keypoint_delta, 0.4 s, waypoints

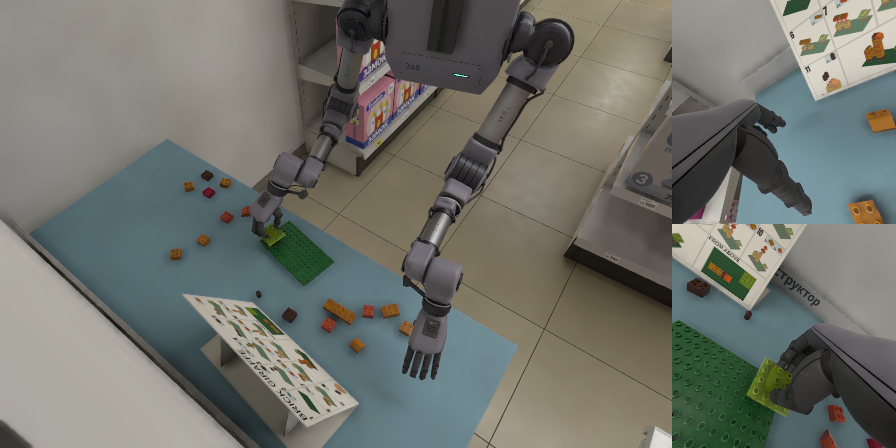R -246 1039 791, -3 100 -2, -73 -4 -68, 26, tips 13 25 124, 22 65 125, 5 66 125, -12 43 56, -28 40 51. L 160 1018 394, 0 100 0, 38 0 93, 96, tips 15 12 123, 26 -105 124, 5 -106 125, -16 -106 122, -40 -102 103. Base. Camera 1121, -3 79 61, 100 4 0

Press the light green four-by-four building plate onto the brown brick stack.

R501503500489499490511500511t503526492i499486496m500488495r500500500l500500500 L500500500 B500500500
